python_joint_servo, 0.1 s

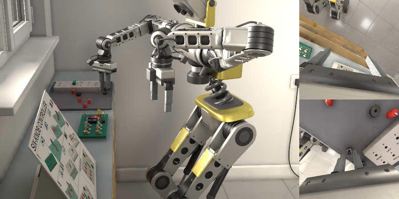R joints 98 96 -112 114 -96 78 -19, 311 -451 49, 0 0 -100, 60 -80 0, 23. L joints -14 113 26 126 114 -85 43, 321 312 223, 0 0 -100, 0 100 0, 110. Torso joints 317. Base. Camera 830 1588 710, -33 -89 -33, -94 34 1
right.servo_j([1.707, 1.679, -1.948, 1.982, -1.683, 1.355, -0.325])
right.gripper.move(0.023)
left.servo_j([-0.241, 1.969, 0.449, 2.195, 1.990, -1.490, 0.746])
left.gripper.move(0.110)
torso.move(0.317)
base.move(0.000, 0.000, 0.000)

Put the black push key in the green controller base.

right.servo_j([1.678, 1.663, -1.971, 1.968, -1.699, 1.302, -0.317])
